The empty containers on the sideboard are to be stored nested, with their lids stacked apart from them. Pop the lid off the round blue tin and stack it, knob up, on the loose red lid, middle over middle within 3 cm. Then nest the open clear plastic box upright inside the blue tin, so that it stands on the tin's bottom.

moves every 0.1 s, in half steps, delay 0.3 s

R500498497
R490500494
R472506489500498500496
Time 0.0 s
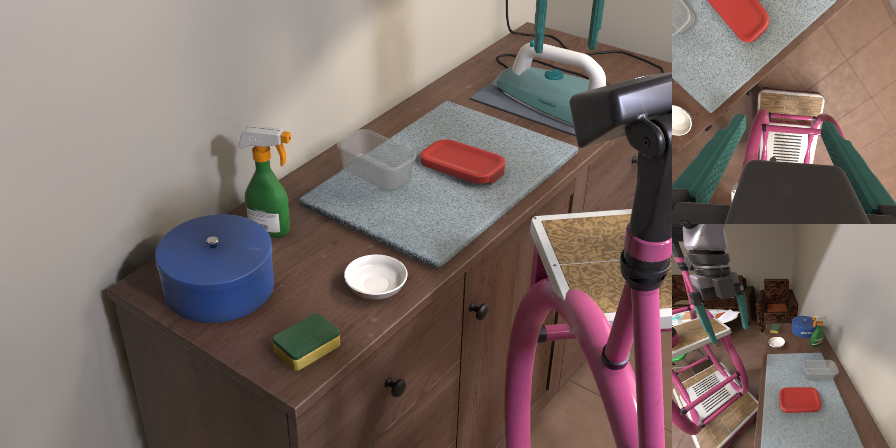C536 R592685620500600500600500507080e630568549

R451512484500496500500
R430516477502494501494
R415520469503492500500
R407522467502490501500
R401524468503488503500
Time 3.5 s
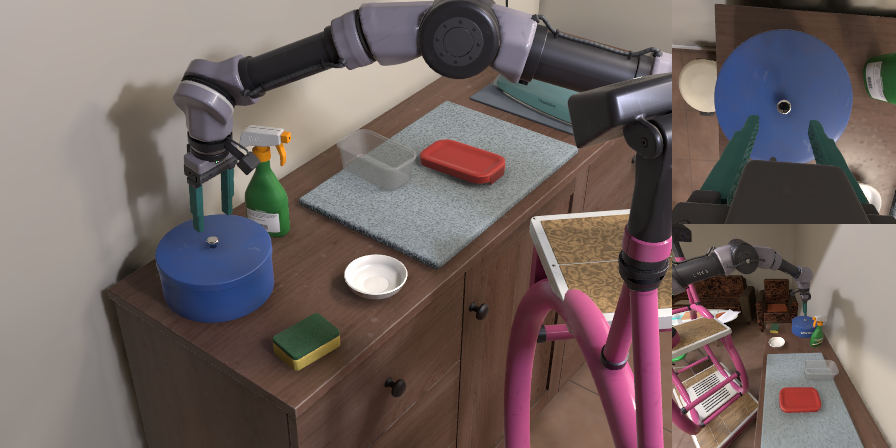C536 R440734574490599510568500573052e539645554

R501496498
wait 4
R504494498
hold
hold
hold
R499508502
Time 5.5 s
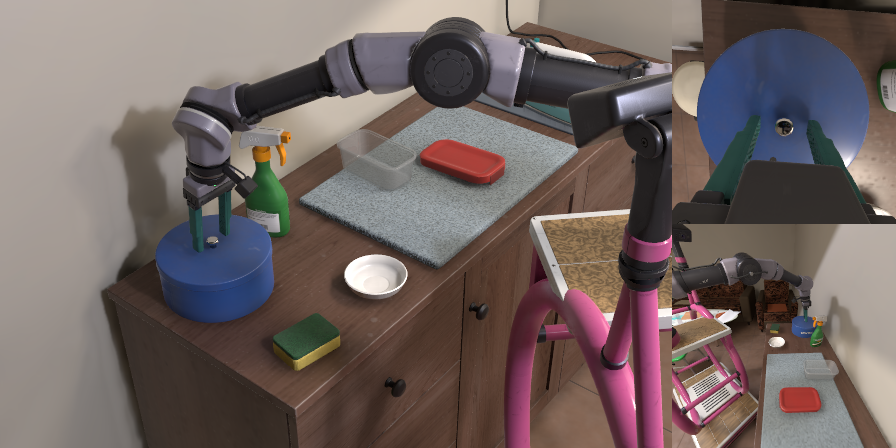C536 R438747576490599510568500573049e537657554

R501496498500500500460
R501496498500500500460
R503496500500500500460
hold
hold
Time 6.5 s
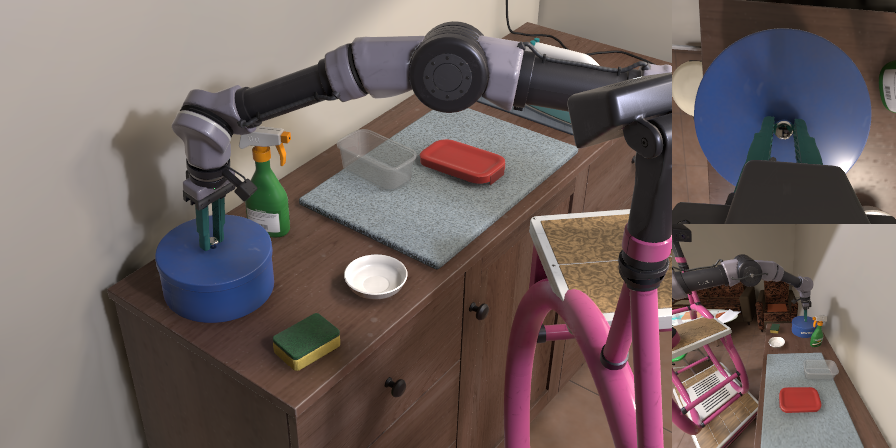C536 R438748576490599509568500573020e536657554

R503474500
R501466498
R501462498
R503462497
R503468500
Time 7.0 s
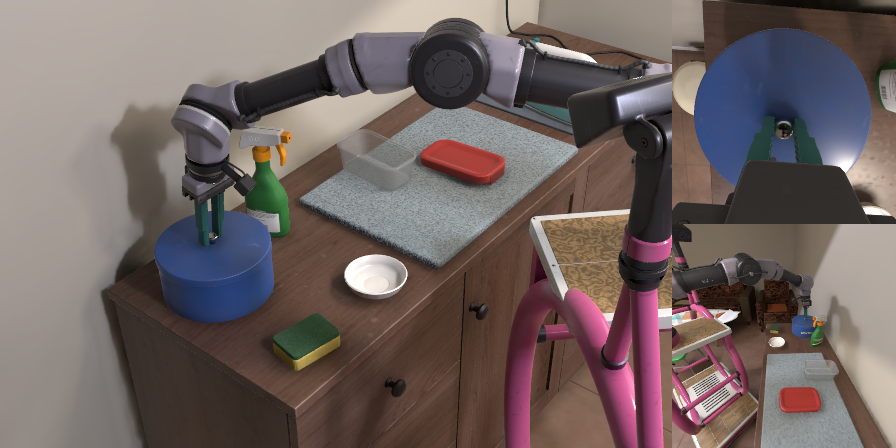C536 R438744576490599509568500573020e537655554

R503480500
hold
R503496497
hold
hold
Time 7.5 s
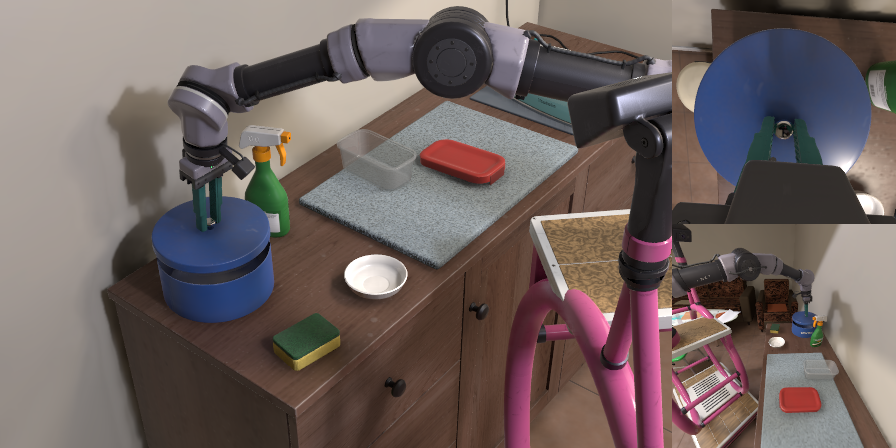C536 R438738576490599509568500573020e538652554

hold
R518496492
R537496485
R564494478
R586496477
R599494483
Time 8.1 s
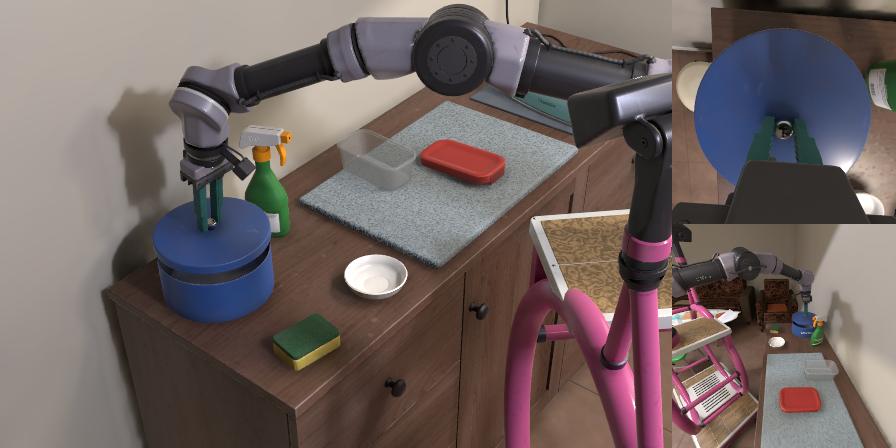C536 R441738575490599510568500573020e539644554

R606496491
R610496505500502500500
R609496517e553428524
R606496530
R601498542
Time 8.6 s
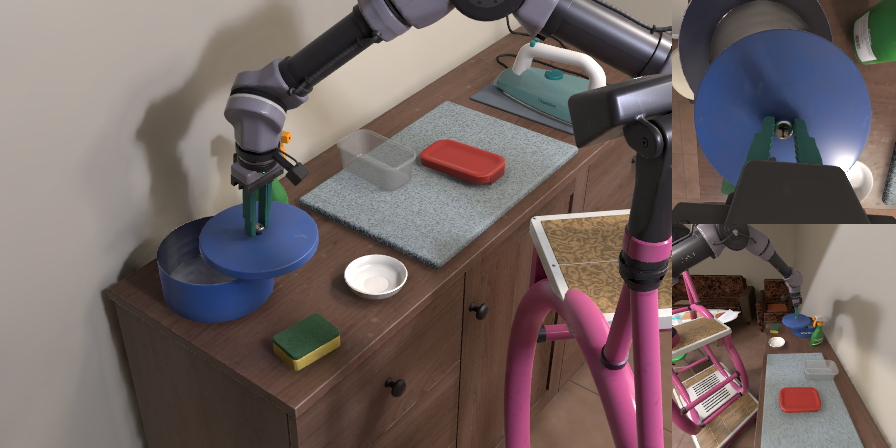C536 R465738571489599510568500573020e553617557

R595496553
R589496559500502497500
R586496566
R579498571500502500500
R577498577
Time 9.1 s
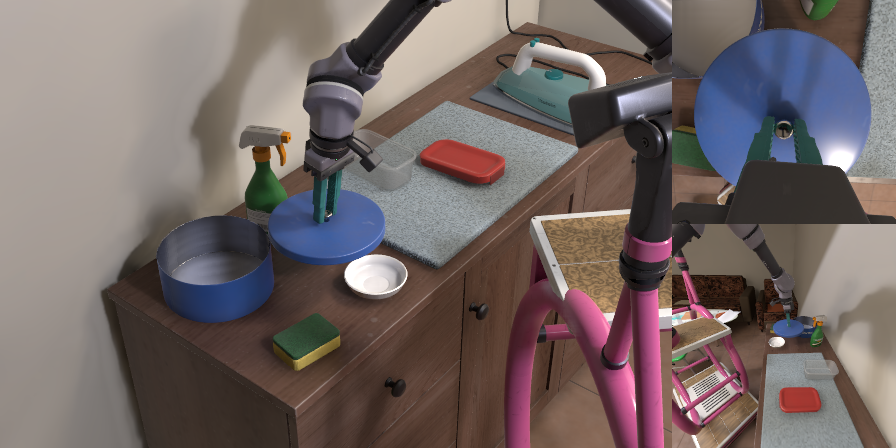C536 R492738582489599510569500573020e566604565

R572496578
R570496581
R567496584
R566496586500502500500
R564498585
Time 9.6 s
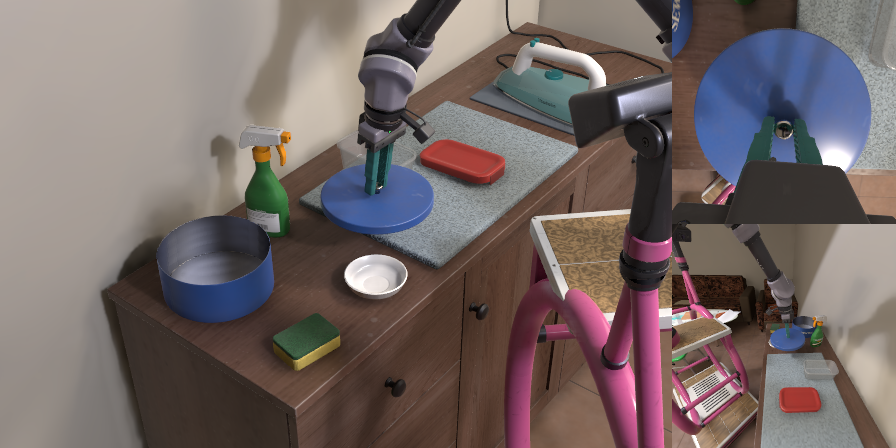C536 R513738602490599510569500572020e579599577

R563498586501502498500
R563498586
R558496577
R550496567
R536496550
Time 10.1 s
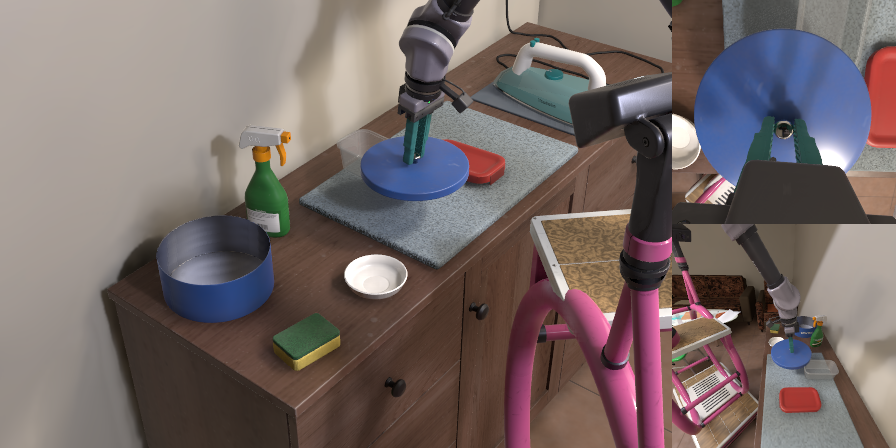C536 R531738626490599510570500571020e592599591

R525498532
R514498515
hold
hold
hold
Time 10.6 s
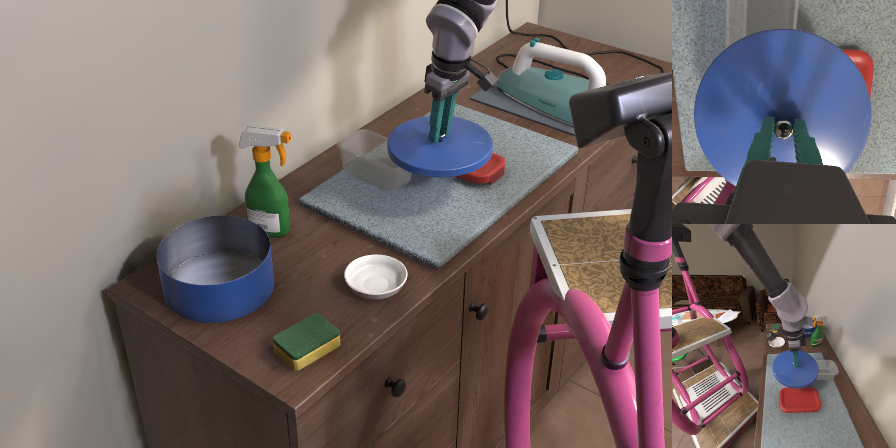C536 R542738641490599510570500571020e599601597

hold
hold
R497496497
hold
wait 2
R511498512
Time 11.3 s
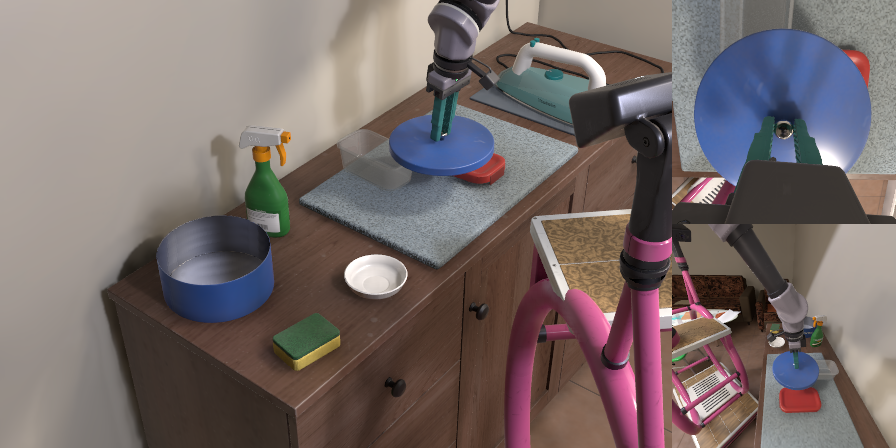C536 R542738641491599510570499571020e599601597

R523498528
R538498548499500502500
R546500563
R552512571
R549528566
R531554540
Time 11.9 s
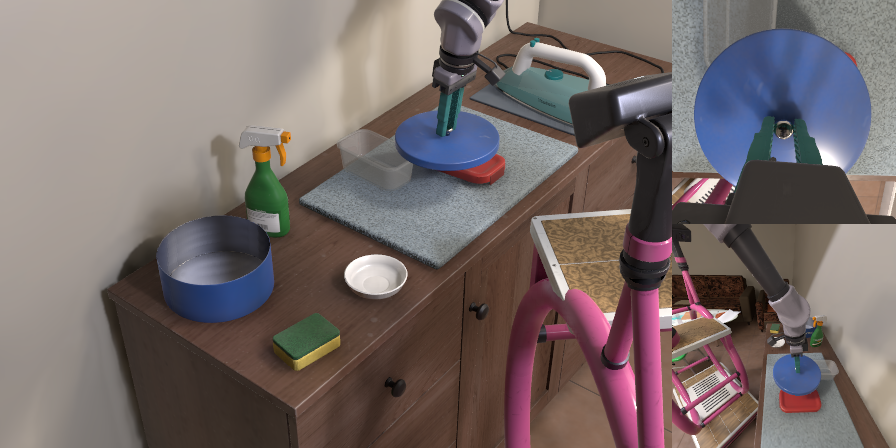C536 R548738649490599510570500571020e605603603

R511572512
R500564500
R500546497
R500530497
R500522497
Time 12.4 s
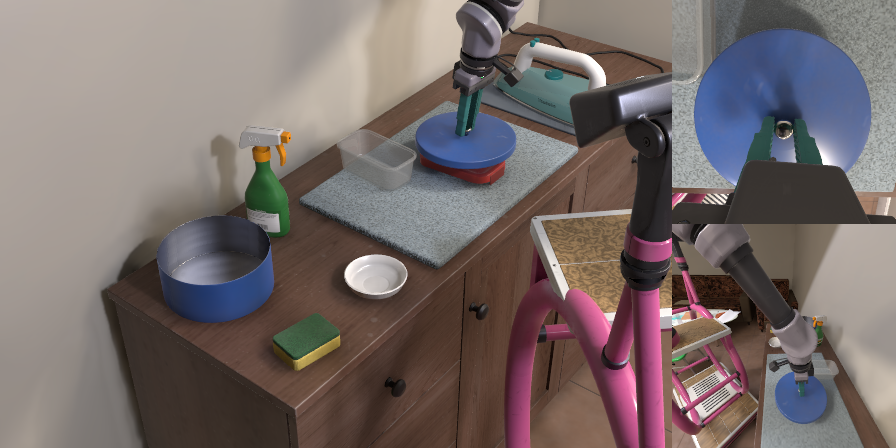C536 R556752660490599509570500571020e606614613

R500512497
R500506497500500500514
hold
hold
hold
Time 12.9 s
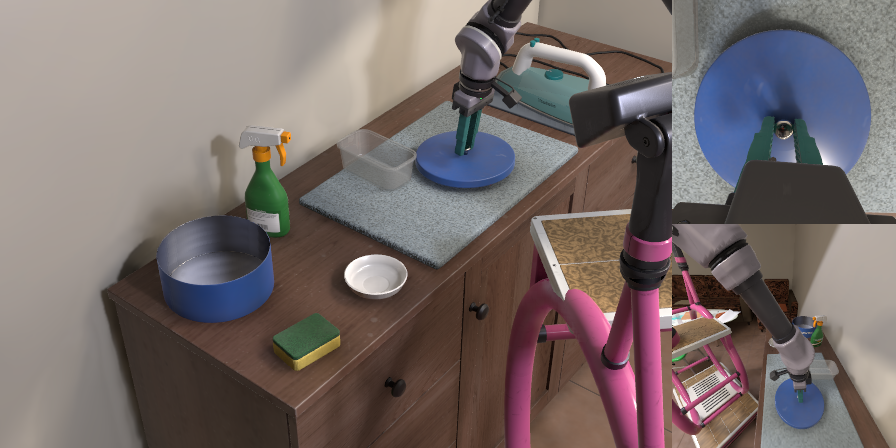C536 R556759660490599510570500571020e604618614

hold
hold
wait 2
R501480498
R500462497
R487442497498500499500
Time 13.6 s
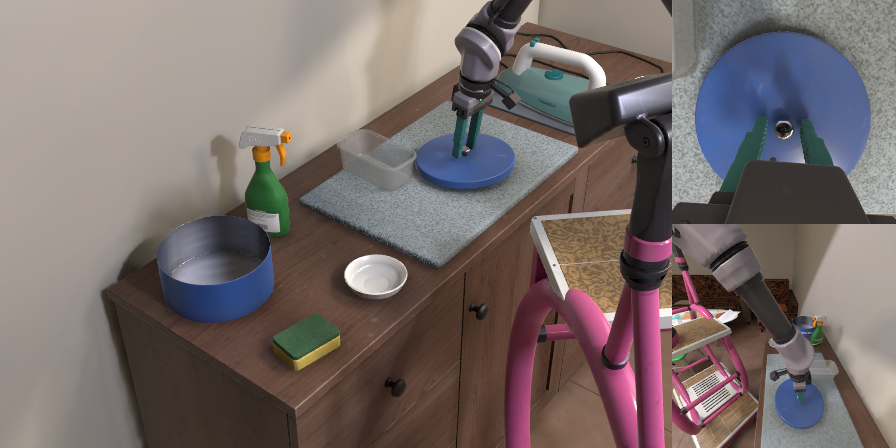C536 R556759660490599510570500571034e604618614

R471432496494500498500e515476489
R442446500491500498500e496500499
R417470505489500498500
R400488503489500498500
R401498504491500498500
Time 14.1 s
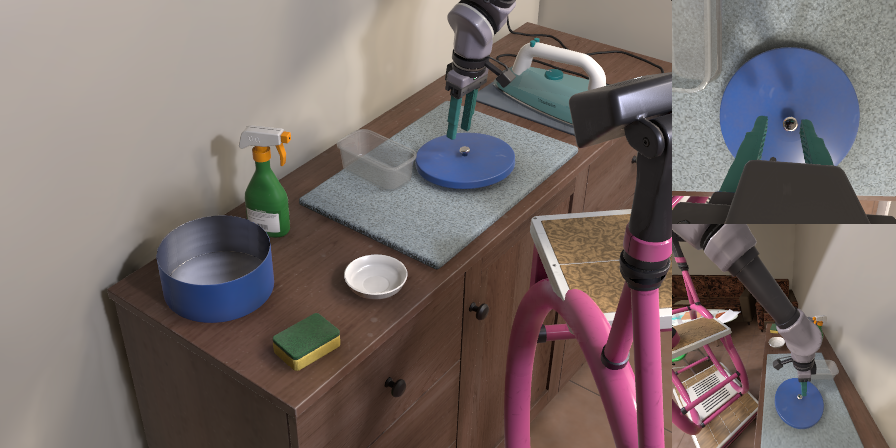C536 R549746661491599506571502571034e606613612

R410500504491500498500
R424498503491500498503
R443498501493500499500
R463498500494500500500
R482498500
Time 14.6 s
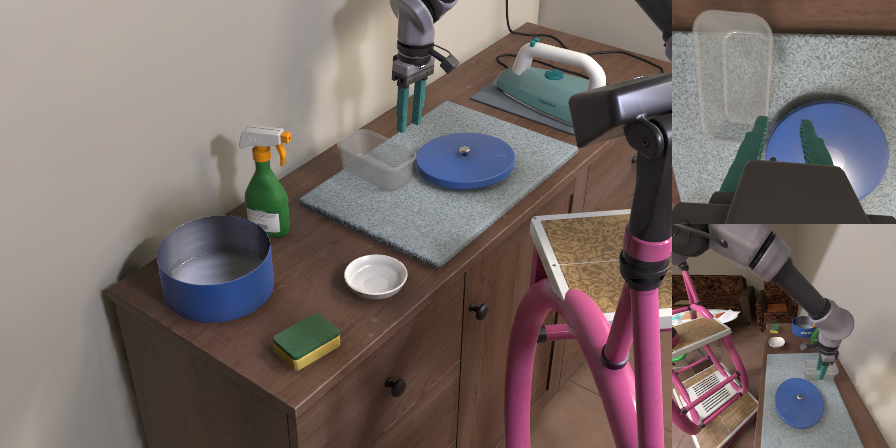C536 R524745662494600496571507570034e591627614

R496496499500500500503
R501498498
hold
hold
hold
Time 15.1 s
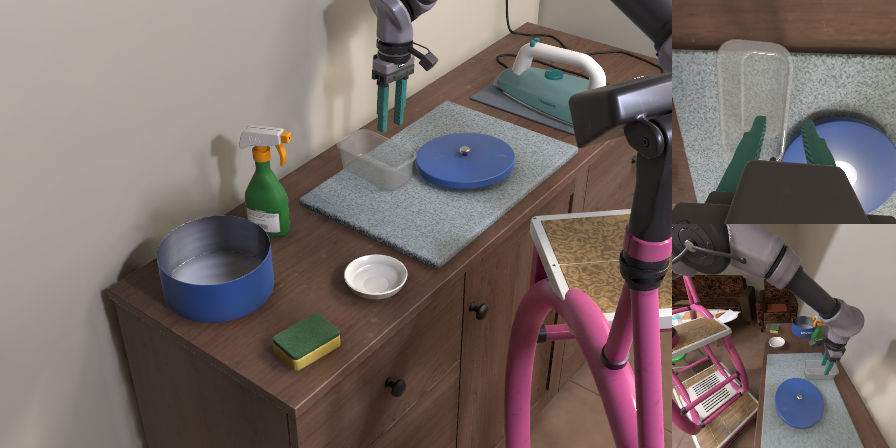C536 R519745663494600494571509570037e588632614

hold
hold
hold
R504496498
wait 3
R500510497500500500497
R500524497
R498538496
R498544496
R498542496
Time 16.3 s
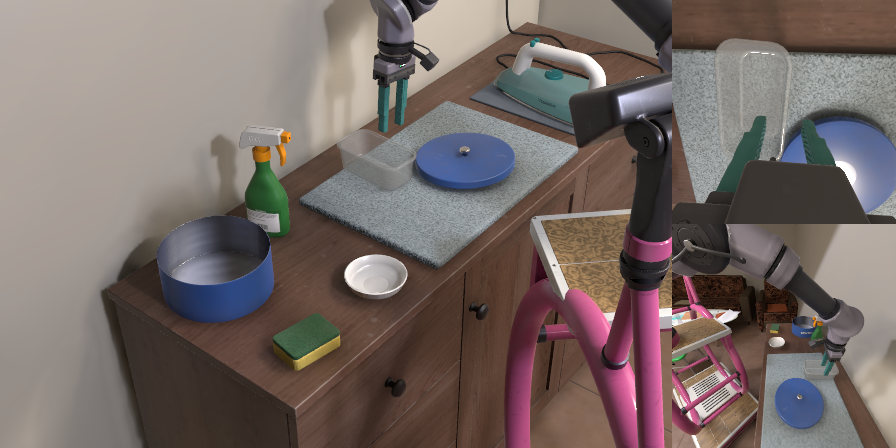C536 R519747663494600493571509570037e588633615

R498532496
R498524496
R500520497
R500508497502500501497
R500500497
